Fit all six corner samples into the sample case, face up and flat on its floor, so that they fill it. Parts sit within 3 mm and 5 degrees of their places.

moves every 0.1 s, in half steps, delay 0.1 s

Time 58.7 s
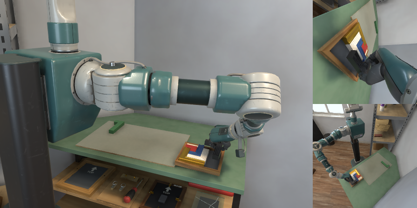C519 R568626483520580557407498536011t516528624i516563626m507545562r490543555l478542550e558540387

R497516499506496498500
R497512499
R496508499
R496510499500500500500
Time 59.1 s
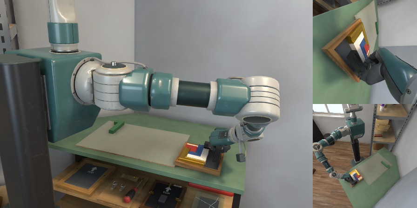C519 R568629483519578559406497534011t516528624i516563626m507545562r490543555l478542550e558542387

R497514499
R497516499
R497514499
R496514499
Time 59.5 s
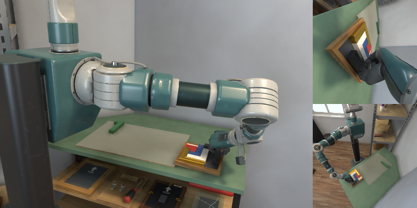C519 R568632483519578559406497534011t516528624i516563626m507545562r490543555l478542550e558544388

R498508501
R498504501
hold
hold
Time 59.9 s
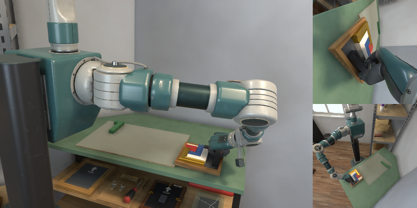C519 R568633483519578559406497534011t516528624i516563626m507545562r490543555l478542550e558545389

Rt501510498i501489497
Rt500502499i500497499
Rt500499500i500501500
Rt500499500i500501500
Rt501498500i500501500
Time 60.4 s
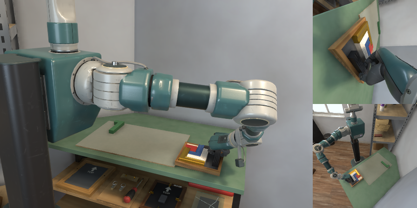C519 R568634483519578559406497534013t515527624i516565626m507545562r490543555l478542550e558545389

Rt501497500i500502500
Rt501493500i500506499m500499503r500499502l500499501
Rt501493501m500499507r500496503l501498505
Rt501494501m500498507r500499505l500499504
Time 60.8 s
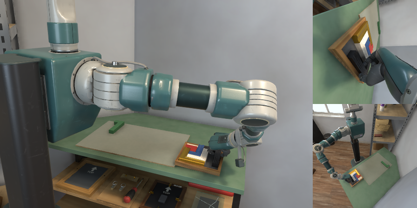C519 R568634483519578559406497534019t515523624i516569625m507544564r490542557l478541551e558545389

Rt500499500m499500506r500499504l501498504
Rt500502500m499500505r500500506l501499504
Rl501499504
Ri499499500r500500504
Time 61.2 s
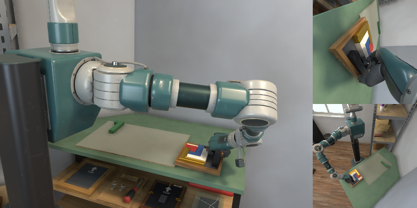C519 R568634483519578559406497534022t515521624i516572625m506543573r490540563l479539557e558545389

hold
hold
R497488499t500499500i500501500
R497478499
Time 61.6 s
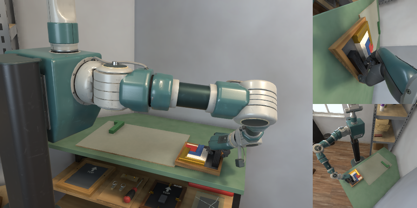C519 R568633483519578559406497534021t515522624i515572625m506543573r490540566l479539559e558545389

R496464499m500501501
R492454503
R479456512
R459466522e499492498
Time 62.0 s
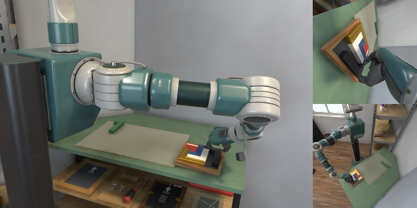C519 R567625483519578559406497534023t515521624i515573625m506544574r490540566l479539559e558541386

R429482541e501500510
R407492555e502500525
R392496562
R390498563
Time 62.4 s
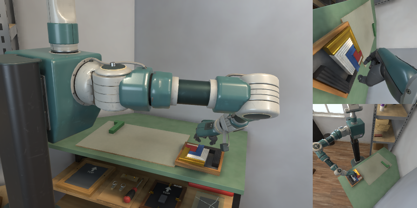C519 R550623494519578559406497534023t515521624i515573625m506544574r490540566l479539559e558540391

R390500563499498498500
R390500563
R389498563
R389498563
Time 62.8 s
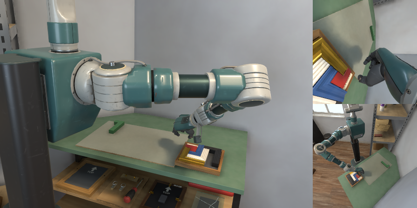C519 R525623508519578559406498533023t515521624i515573625m506544574r490540566l479539559e558537408

R390498563
R390498563501500497500
R390498563
R389498563
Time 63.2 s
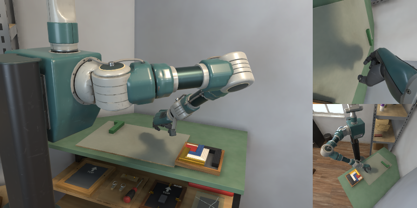C519 R506623520520578559406499533023t515521624i515573625m506544574r490540566l479539559e551533430

R390498563
R390498563
R390498563
R390500563
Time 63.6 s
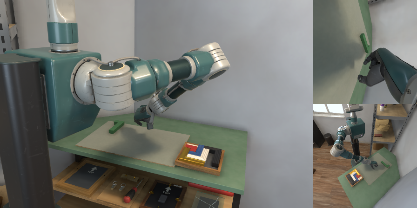C519 R484623533520578559406499533023t515521624i515573625m506544574r490540566l479539559e538530451

R390506563501500497500
R390512561
R393524558
R402530554
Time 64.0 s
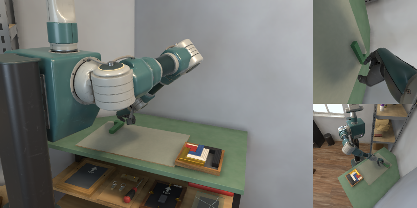C519 R462626545521578559406500533023t515521624i515573625m506544574r490540566l479539559e519532468

R426526542500498500500e439540538
R450518528e467536522
R479508512
hold
